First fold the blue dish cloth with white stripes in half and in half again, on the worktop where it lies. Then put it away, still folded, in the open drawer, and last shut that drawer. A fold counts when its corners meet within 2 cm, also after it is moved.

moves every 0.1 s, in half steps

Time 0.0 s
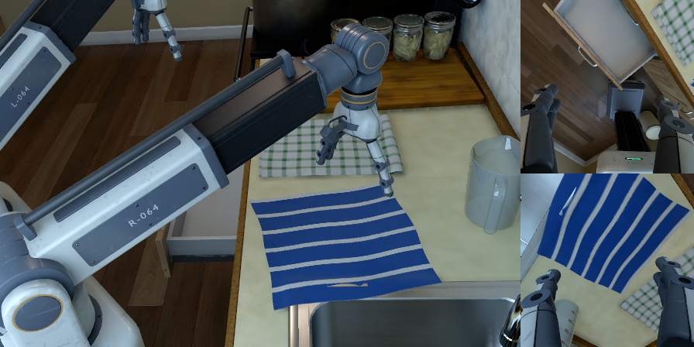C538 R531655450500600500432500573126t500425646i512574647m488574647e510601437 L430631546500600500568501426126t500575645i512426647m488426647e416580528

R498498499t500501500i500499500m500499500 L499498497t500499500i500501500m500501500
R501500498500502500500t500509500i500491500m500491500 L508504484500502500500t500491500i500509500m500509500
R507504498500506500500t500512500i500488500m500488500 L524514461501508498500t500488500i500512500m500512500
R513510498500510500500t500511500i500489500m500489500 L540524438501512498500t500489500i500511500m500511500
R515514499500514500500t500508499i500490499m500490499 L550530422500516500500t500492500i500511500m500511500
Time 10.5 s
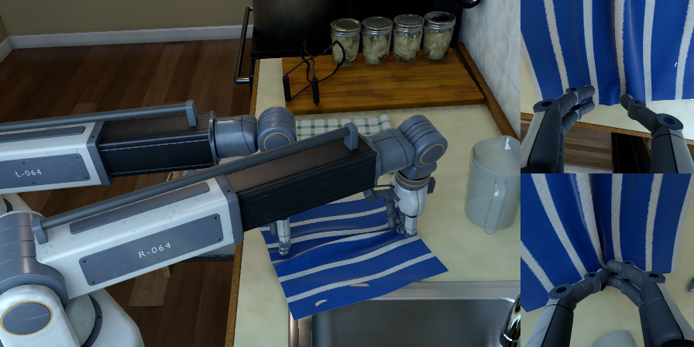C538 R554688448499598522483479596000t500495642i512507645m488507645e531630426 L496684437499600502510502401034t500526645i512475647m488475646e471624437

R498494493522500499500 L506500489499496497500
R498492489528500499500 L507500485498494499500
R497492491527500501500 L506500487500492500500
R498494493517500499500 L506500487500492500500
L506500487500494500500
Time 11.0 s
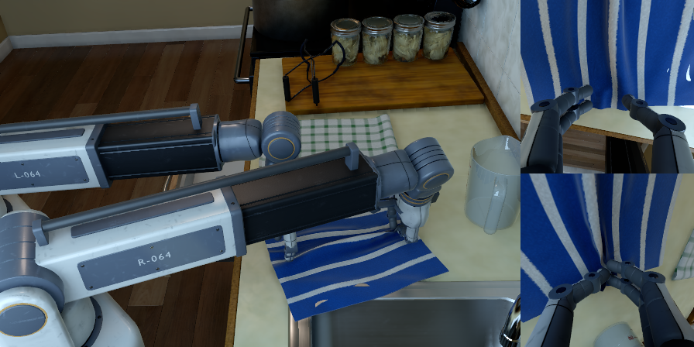C538 R554687446500592539483461591000t500495643i512507645m488506645e530632415 L498685433500600501516501401040t500529645i512472647m488472646e472625435

L504502489498494499500
L503508491
L500516494501498498500
L499520497
L498514499
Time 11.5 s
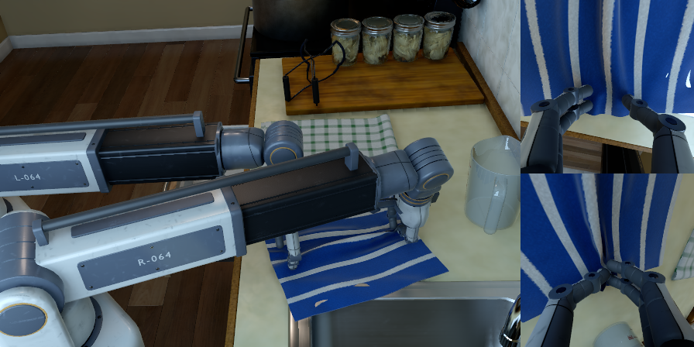C538 R554687446500592539483461591000t500495643i512507645m488506645e530632415 L499688432500600501518501402040t500529645i512472647m488472646e473627433

hold
hold
hold
L497498501
L497502501
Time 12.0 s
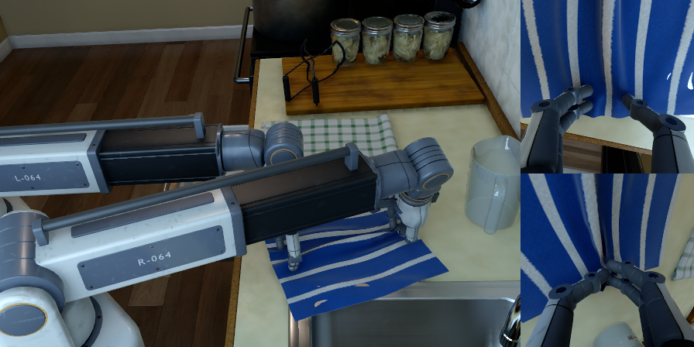C538 R554687446500592539483461591000t500495643i512507645m488506645e530632415 L499689432500600501518501402040t500529645i512472647m488472646e473628433

L497504501
L498504499
L498504499
Li500499500
R498498499502500501500
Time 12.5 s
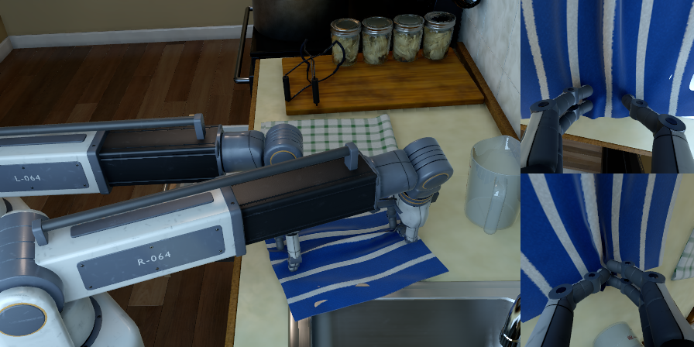C538 R554687446500592539483461591000t500495643i512507645m488506645e530632415 L499689432500600502518501402040t500529645i512472646m488472646e473629433

hold
Lm500500501
hold
hold
Lt500501501
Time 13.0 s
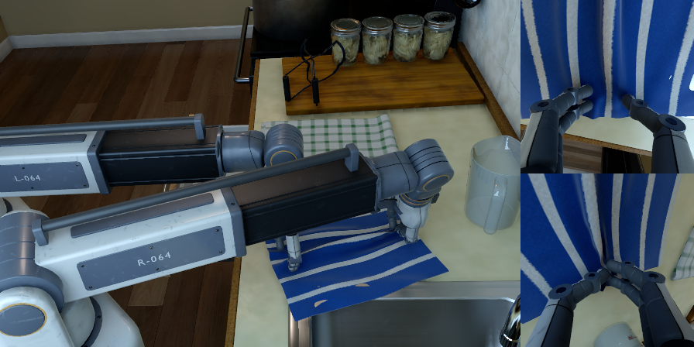C538 R554687446500592540483460590000t500495643i512507645m488506645e530632414 L499689432500600502518502402040t500529645i512472646m488472646e473629433

L498502499501500503500i500499501
hold
L498504499502500501500
hold
hold
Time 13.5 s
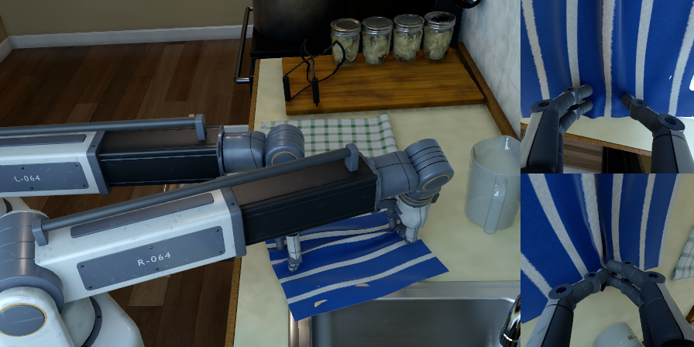C538 R554687446500592540483460590000t500495643i512507645m488506645e530632414 L499689432500600502518502402040t500528646i512472647m488472647e474629432

Lt500499500i500501500m500501500
Lt500494499i500505499m500505499
L498502499500498500500t500488497i500509498m500510498
Lt500483494i500514496m500514496
L498502499t500484495i500513497m500513497
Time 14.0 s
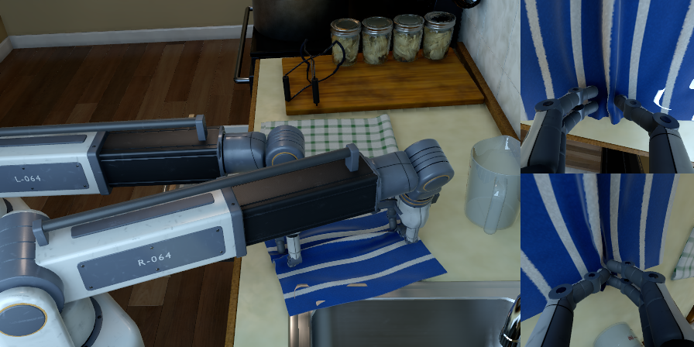C538 R554687446500592540483460590000t500495643i512507645m488506645e530632414 L499690432499600502519502402016t500515642i512482644m488483644e474629432

L496500499502500501500t500488496i500511497m500510497
L497500497t500493499i500507499m500507499
L499502497502500501500t500496500i500505500m500506500
L498502499502500501500t500500502i500501501m500502501
L498502499t500503503i500499502m500500502
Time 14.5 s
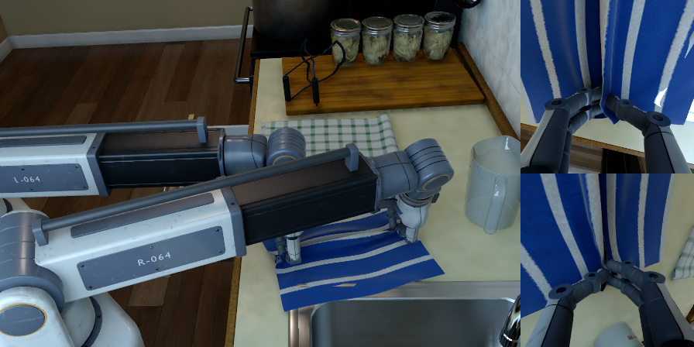C538 R554687446500592540483460590000t500495643i512507645m488506645e530632414 L499690431499600504519504402000t500507641i512491643m488491643e474629431

Lt500504503i500498502m500498502
Lt500504503i500497502
Lt500504503i500497502m500497502
Lt500505503
Lt500501501i500500501m500500501
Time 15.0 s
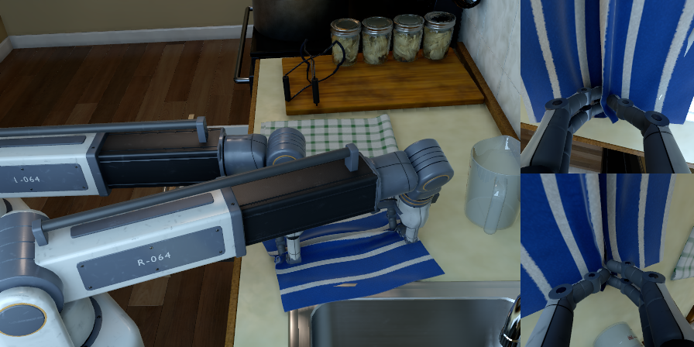C538 R554687446500592540483460590000t500495643i512507645m488506645e530632414 L499690431499600504519504402001t500508642i512490644m488490644e474629431

Lt500495498i500505499m500505499
Lt500490496i500509497m500509497
Lm500509497
Lt500491496i500507497
hold
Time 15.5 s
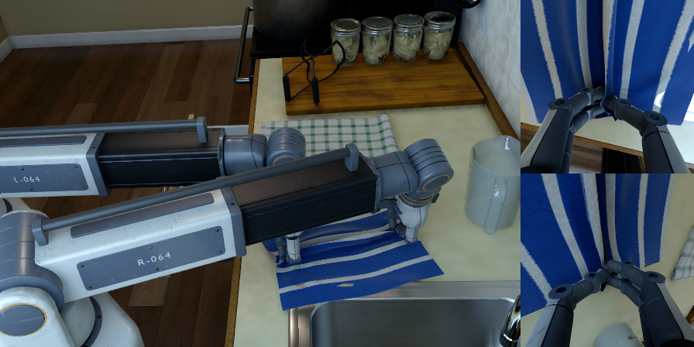C538 R554687446500592540483460590000t500495642i512507645m488506645e530632414 L499690431499600504519504402000t500505642i512493644m488492644e474629431

Lm500509497
hold
hold
R499476502497504501500 L494484511504504499500
R501456504497510503500 L492462525509506499500
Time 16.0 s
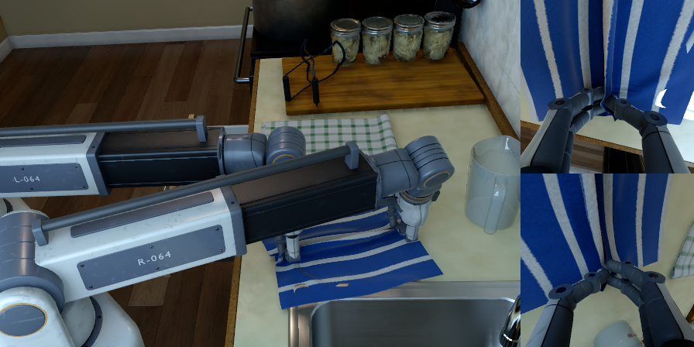C538 R554686446500592540484461591000t500495643i512507645m488506645e530631415 L499689432499600505518505402000t500505642i512493644m488492644e474629431

R500440506497512503500 L490442537511508498500i500507498
R499436508497514501500 L490436541511510498500
R498438512497514501500 L491438546511510498500t500491496
R498442518497512501500 L491440552511510499500i500507497
R496444530497512503500 L490440560513512500500m500509497
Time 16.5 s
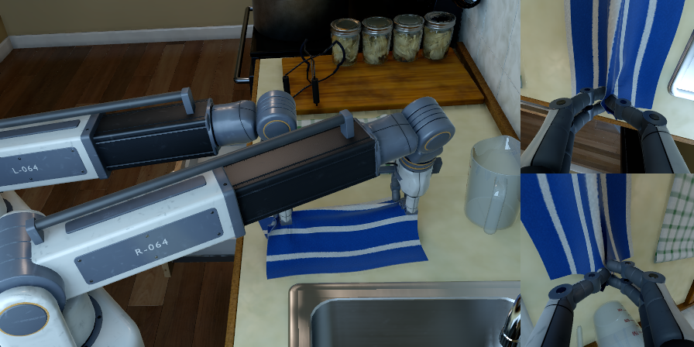C538 R554671449502593537496463593000t500495642i512507645m488506645e529619418 L497674444501599515509515402000t500505642i512494644m488492645e471617436

R495444540499512504500 L491438571515514501500t500490495
R493446546499514504500 L490442579515516501500i500508497m500510496
R492448550499512504500 L489446583512516502500
R490450554497512503500 L490448585512516502500
R492450556497512501500 L491448583512516502500t500489495
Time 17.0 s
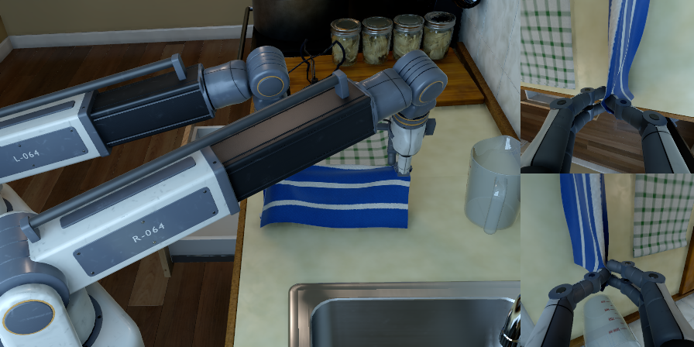C538 R553658462503594535507465593000t500495642i512507645m488506645e529607429 L496660465503597526496526404000t500506643i512494645m488493645e469607447

R490452554497512501500 L491446583513516500500
R490452554499510502500 L492448582513516500500
R490458547502510501500 L493452576513514500500i500509496
R491464539504510501500 L494462561510512501500
R494478523 L494476536
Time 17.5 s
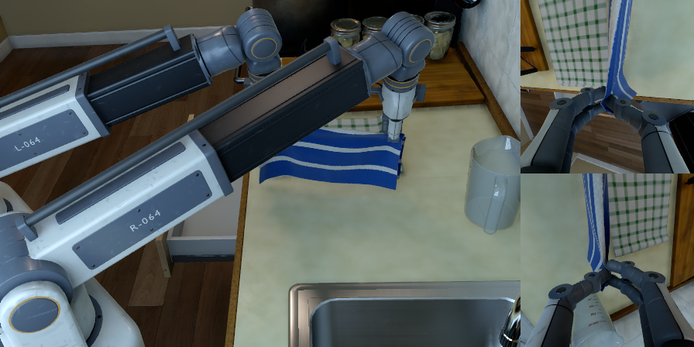C538 R551648474505594535517465592000t500495642i512507645m488506645e527598440 L495649483506594534484534407000t500505643i512494645m488493645e467599459

L496488513
R498498499
hold
hold
hold
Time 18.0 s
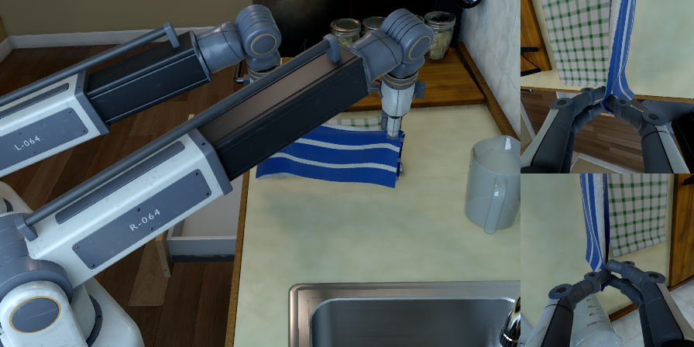C538 R551648474505594535517465592000t500495642i512507645m488506645e527598441 L495648484506594534484535408000t500505643i512494645m488493645e466598460

hold
L499500497
hold
hold
L496496499
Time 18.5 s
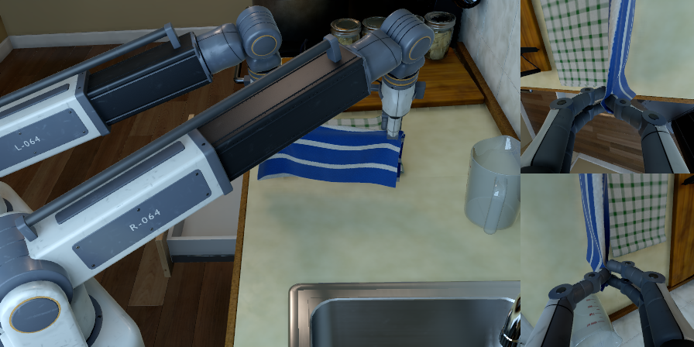C538 R551648474505594535517465592000t500495642i512507645m488506645e527598441 L495649484506594534484535408000t500505643i512494645m488493645e467598460

hold
hold
hold
hold
hold
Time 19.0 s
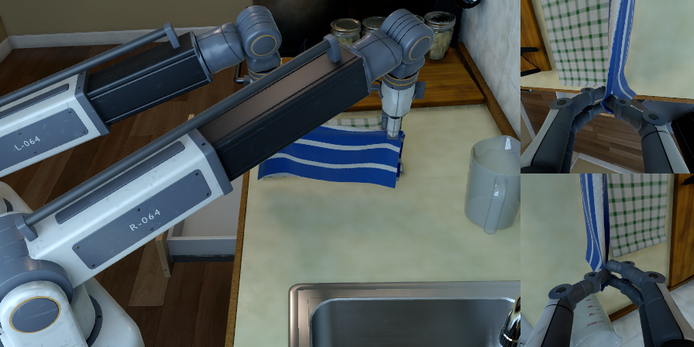C538 R551648474505594535517465592000t500495642i512507645m488506645e527598441 L495649484506594534484535408000t500505643i512494645m488493645e466598459

hold
hold
hold
hold
hold
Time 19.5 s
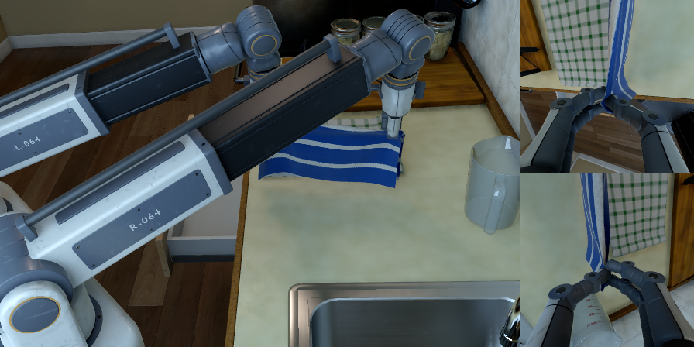C538 R551648474505594535517465592000t500495642i512507645m488506645e527598441 L495649484506594534484535408000t500505643i512494645m488493645e466598459

hold
hold
hold
hold
hold
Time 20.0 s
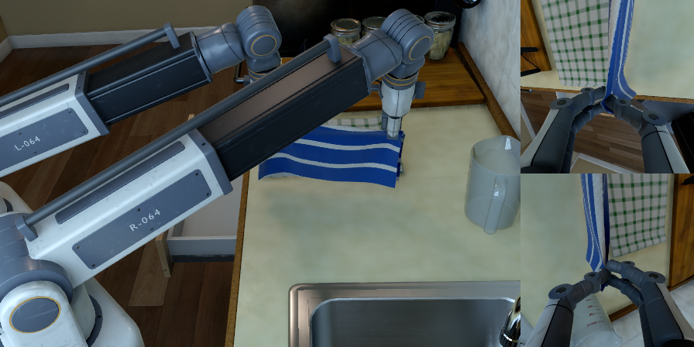C538 R551648474505594535517465592000t500495642i512507645m488506645e527598441 L495649484506594534484535408000t500505643i512494645m488493645e466598459

R497520495501500498500 L497520497502500501500
R496542488 L495542490503500499500
R492558472503502499500 L491556476504500499500
R491556457505502497500 L488554460504500499500
R487548439507500498500 L486546441506500500500
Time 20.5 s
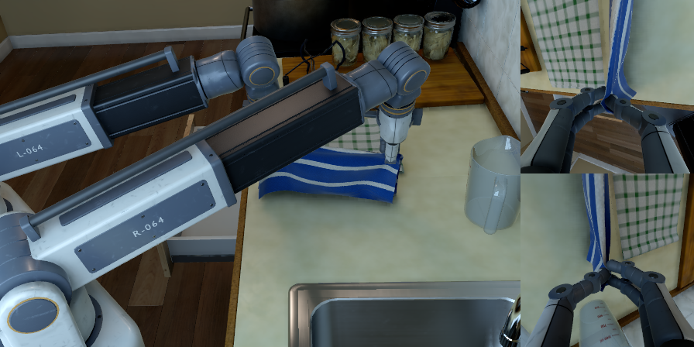C538 R550660468506593537517462591000t500495642i512507645m488506645e525607436 L493660478506593537484537409000t500505643i512494645m488493645e465607455

R486536430507500498500 L486536430507500498500
R484534427 L484534427
R486538428504500499500 L485540432504500499500
R487546432504500499500 L486544434504500499500
R488548435 L488548437
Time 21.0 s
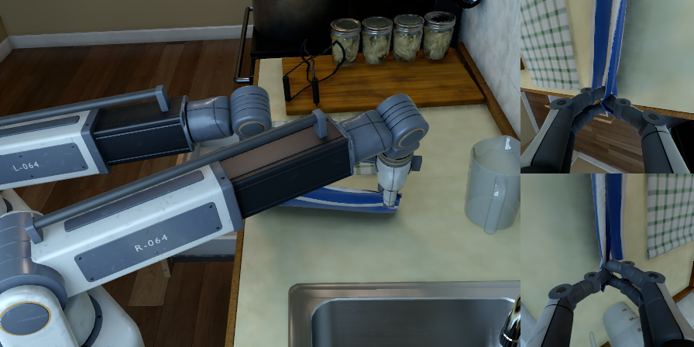C538 R547671451507591542516458589000t500495642i512507645m488506645e520617418 L490670461507591542484542411000t500505643i512494645m488493645e461617438

R487548439503500499500 L487548439503500499500
R486546441504500499500 L486548441504500499500
R486544441505500497500 L486544441504500499500
R488542441505500497500 L488542443504500499500
R488536443504500499500 L488538443504500499500
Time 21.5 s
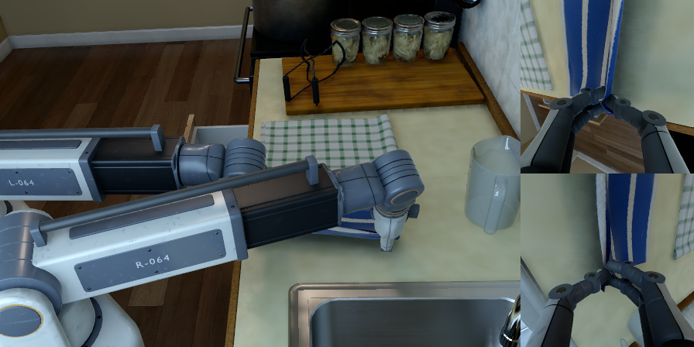C538 R545683436508589545516454587000t500495642i512507645m488506645e515629403 L488683446508589545484546412000t500505643i512494645m488493645e458628425

R489530444504500499500 L488530443504500499500
R488520447 L488520447503500499500
R489512452503500499500 L490512454503500499500
R492504472 L492506472
hold
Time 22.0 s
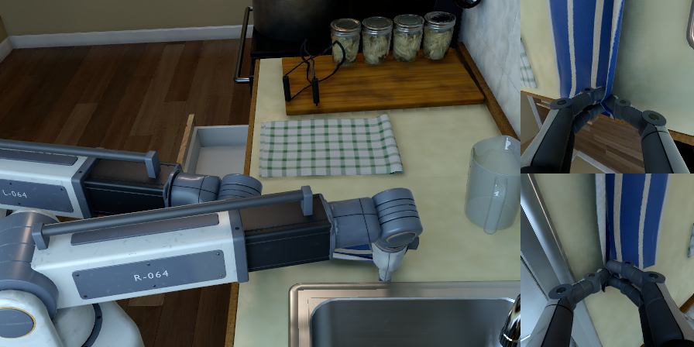C538 R543687425509587548516452586000t500495642i512507645m488506645e512634392 L486687436508588548485548414000t500505643i512494645m488493645e456633414

hold
hold
R498496499
hold
hold
